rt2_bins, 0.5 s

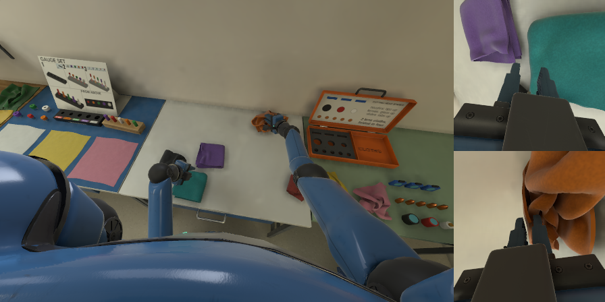R 810 -101 869, 79 45 -42, -37 -21 -91, 13. L 401 239 875, 47 -16 -87, -82 27 -50, 29. Base. Head 10 58. Camera 98 12 1598, 52 9 -85, 17 -98 0

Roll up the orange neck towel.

0 128 128 128 128 128 128 244 128 128 128 128 128 128 177 128 128 128 128 128
